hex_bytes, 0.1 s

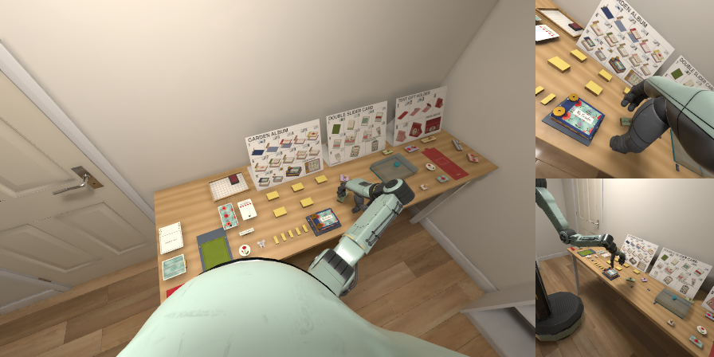R 356 770 473, 0 100 0, -37 0 93, 70, tips 20 12 148, 31 101 150, 8 100 149, -13 48 80. Base. Head -10 52. Camera 928, 0 79 62, 100 0 0

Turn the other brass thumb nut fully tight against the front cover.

done
